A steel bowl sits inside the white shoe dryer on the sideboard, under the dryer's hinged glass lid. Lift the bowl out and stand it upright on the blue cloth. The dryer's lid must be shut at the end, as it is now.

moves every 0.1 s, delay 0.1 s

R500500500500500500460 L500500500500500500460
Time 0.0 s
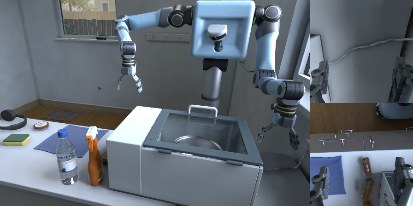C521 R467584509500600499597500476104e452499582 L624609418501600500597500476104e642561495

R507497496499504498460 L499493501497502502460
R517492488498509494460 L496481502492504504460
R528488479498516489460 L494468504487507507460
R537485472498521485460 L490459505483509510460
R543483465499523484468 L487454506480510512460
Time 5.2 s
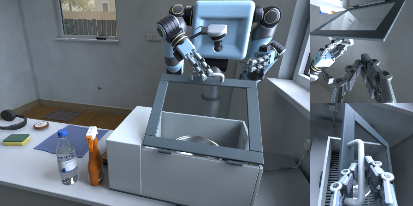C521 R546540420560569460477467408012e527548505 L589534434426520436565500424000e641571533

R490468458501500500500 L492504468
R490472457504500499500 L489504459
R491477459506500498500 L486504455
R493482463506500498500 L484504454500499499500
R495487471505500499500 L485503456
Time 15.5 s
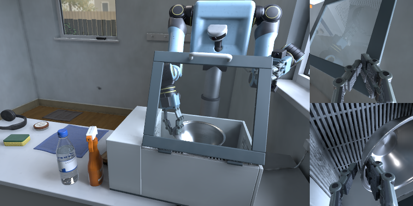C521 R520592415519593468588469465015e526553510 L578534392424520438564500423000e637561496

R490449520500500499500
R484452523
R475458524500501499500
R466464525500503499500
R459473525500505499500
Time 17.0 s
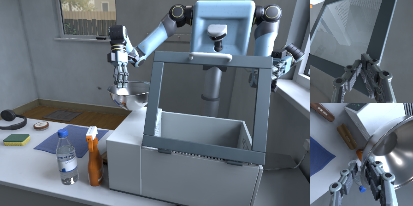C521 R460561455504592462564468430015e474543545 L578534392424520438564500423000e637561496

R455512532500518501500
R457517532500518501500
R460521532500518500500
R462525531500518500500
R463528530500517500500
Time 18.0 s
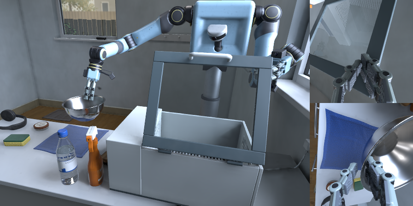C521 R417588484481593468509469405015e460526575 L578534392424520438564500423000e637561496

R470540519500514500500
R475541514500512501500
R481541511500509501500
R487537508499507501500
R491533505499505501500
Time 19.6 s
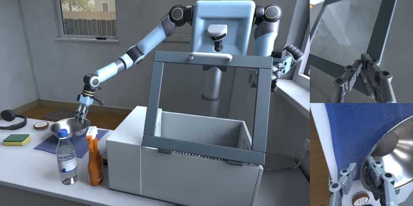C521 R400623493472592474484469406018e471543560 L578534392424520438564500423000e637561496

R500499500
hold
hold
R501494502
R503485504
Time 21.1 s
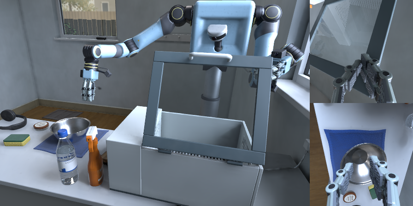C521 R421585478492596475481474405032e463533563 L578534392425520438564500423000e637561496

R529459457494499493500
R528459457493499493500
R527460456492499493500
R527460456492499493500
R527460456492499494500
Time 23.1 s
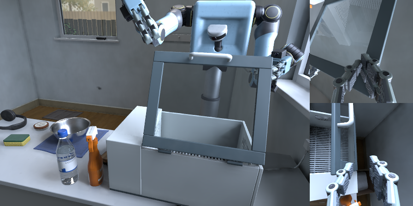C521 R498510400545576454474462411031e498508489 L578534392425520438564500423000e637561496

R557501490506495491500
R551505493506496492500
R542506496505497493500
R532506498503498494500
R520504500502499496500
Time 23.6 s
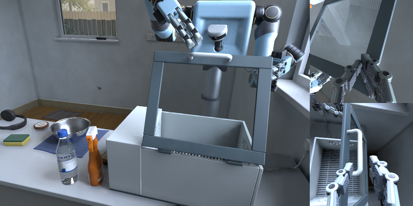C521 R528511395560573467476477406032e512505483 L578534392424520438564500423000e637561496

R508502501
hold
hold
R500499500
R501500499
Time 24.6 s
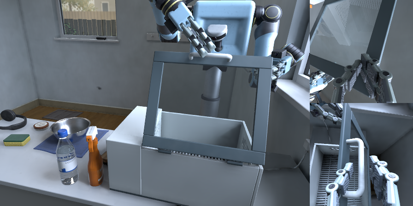C521 R536516391562572468477479405031e517505482 L578534392424520438564500423000e637561496

R507508497
R504504499
R501501500
hold
R500499500500500500476
hold
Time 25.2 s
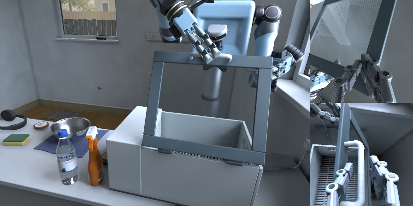C521 R538520390562572469477479405031e519506481 L578534392424520438564500423000e637561496

R500499501
hold
hold
hold
hold
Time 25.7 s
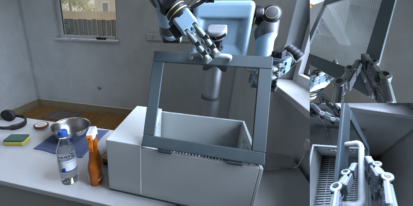C521 R539519390562572469477479405012e519506481 L578534392424520438564500423000e637561496

hold
L503499512
R500500501 L506499524
R502503508498500500500 L510499536
R504506516496500501500 L512499543
R506511526495500501500 L513500547
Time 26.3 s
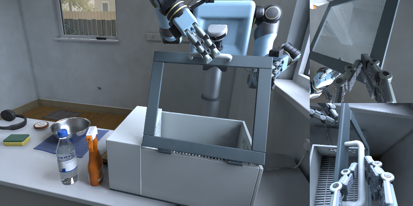C521 R539520391562572468476478405012e519509482 L580534401425520437564500423000e638564503

R508516533494500502500 L512500548
R510522539494500502500 L511499545
R510526542495499502500 L509499541
R510531541497499501500 L508500534
R509533540 L506500526
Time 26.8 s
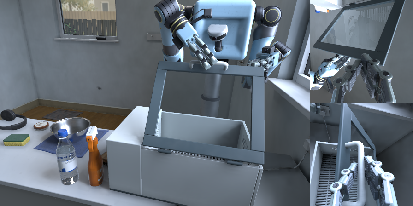C521 R543529408560569459476467409012e524536494 L586534424425520437564500423000e640570523

R508537538 L502499515
R507539535
R506541533502499500500 L499500501
R505543530503499500500
R504543526504499500500
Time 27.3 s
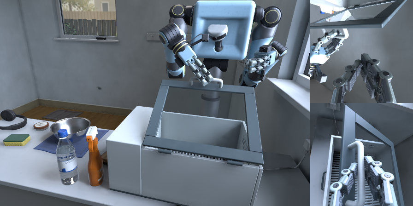C521 R548549426560569459476466409011e530555513 L588534431424520438564500423000e640571529

R503542522504499500500
R502538518505499499500
R501533515505499499500
R500527512505499500500
R499522510504499500500
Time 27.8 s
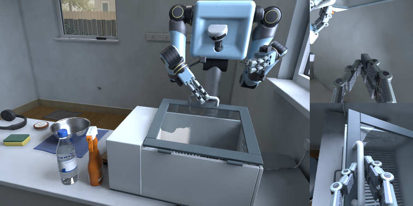C521 R551569435561570463475472407011e534563527 L588534431424520438564500423000e640571529

R498516508504498500500 L499499502
R498511506503498500490
R498507505
R498505505
R498504505502499501500
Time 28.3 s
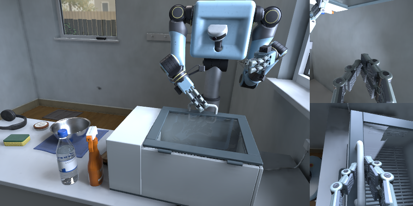C521 R551578437562571466475477406010e534565530 L588534431424520438564500423000e640571529

R498504504
R498504504
R498504504
hold
hold
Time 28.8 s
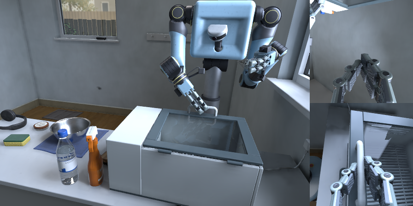C521 R551580438562571466475477406010e534565531 L588534431424520438564500423000e640571530

hold
hold
hold
L498499502
hold
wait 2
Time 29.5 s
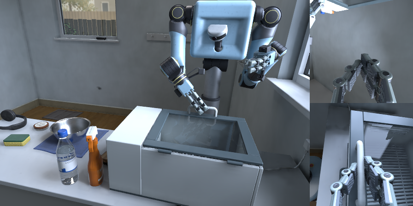C521 R551580438562571466475478406010e534565531 L587534431424520438564500423000e639570530

R500499501500500500500
hold
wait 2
R500500500500500500500
L500499501
hold
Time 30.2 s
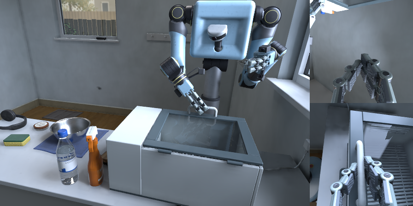C521 R551580438562571466473478406010e535565531 L587534431424520438564500423000e639570530

hold
R500500500500499500522
hold
hold
hold
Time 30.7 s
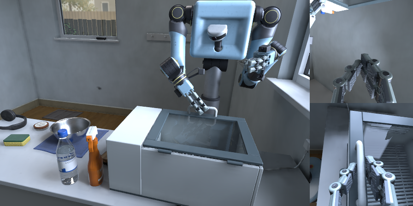C521 R551581438562571465473478406023e534565531 L587534431424520438564500423000e639570530

R500499501 L500500501500500500540
R495495504501498501500 L500500501500500500540
R488488509501497501540 L500500500500500500540
R480478514500498501540 L500499500500500500540
R476471518500499500540 L500499500500500500540
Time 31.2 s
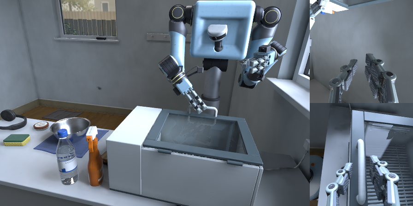C521 R550579439562571467475478406032e532565531 L587534431424520438564500423016e639570530

R474468522500500500540 L500499501500500500540
R475468523500500500540 L500500501500500500540
R479471523500500500531 L500500501500500500539
R483476520
R489485514
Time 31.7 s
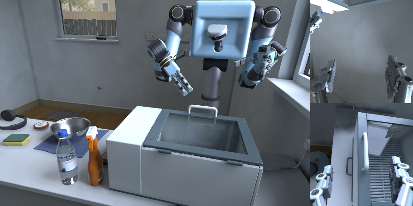C521 R536563450561572467476477406101e515564535 L587534431424520438563500423093e639570530

hold
R500499501
hold
hold
hold
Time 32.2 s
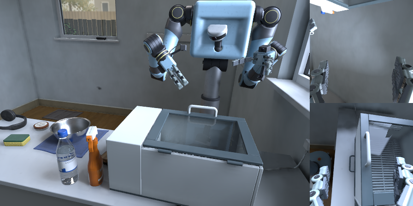C521 R533559453562572468476478405104e509563537 L587534431424520438563500423104e639570530

L500499500
L501500499
L501500499
hold
hold
hold
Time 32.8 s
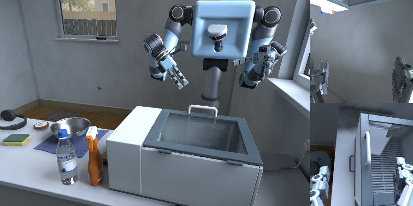C521 R533559453562572468476478405104e509563537 L587534431424520438563500423104e640570529

hold
hold
hold
hold
hold
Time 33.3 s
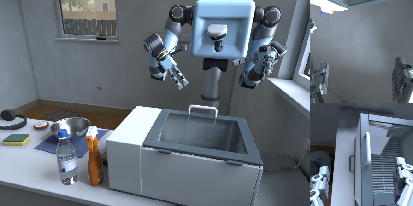C521 R533559453562572468476478405104e509563537 L587534431424520438564500423104e640570529

done
